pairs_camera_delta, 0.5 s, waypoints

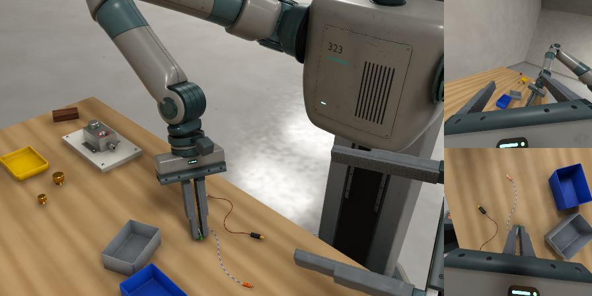R -46 164 886, 11 95 29, -94 19 -28, 9. L 118 65 507, -88 -20 42, 40 -80 45, 128. Camera 647, 0 -83 -56

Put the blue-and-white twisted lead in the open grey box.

R: position x=-23 y=-142 z=-121 rotation rx=-0.9 ry=+13.1 rz=+8.8 grip=-8 | L: position x=+0 y=+0 z=+0 rotation rx=-0.1 ry=+0.0 rz=+0.0
